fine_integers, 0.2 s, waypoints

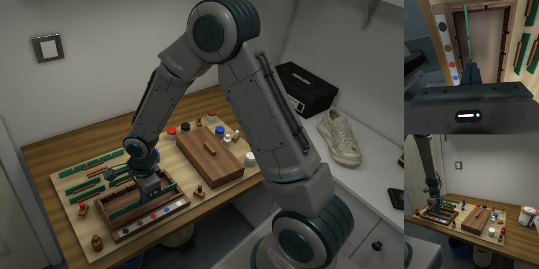R 465 98 62, 0 0 -100, 99 -11 0, 2. Base. Camera -8 389 787, 52 -55 -65, -67 -74 9
46524,9799,6198,23436,20917,-43,213,0,0,0

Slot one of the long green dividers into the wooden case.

46526,9807,5439,23408,20925,-48,17,3,0,3
